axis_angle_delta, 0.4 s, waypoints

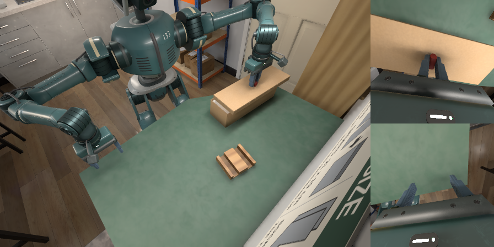R 396 -338 143, 0 0 -100, 18 -98 0, 84. L 392 324 166, 1 0 -100, 10 -100 0, 15. Base. Camera 812 -191 700, -57 23 -79, 48 88 -9

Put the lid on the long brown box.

right position: 0.0 0.0 0.0
left position: -0.5 -0.1 -0.3; rotation: -0.33 0.38 0.86 0.3; gripper: 1.0
base: 0.0 0.0 0.0
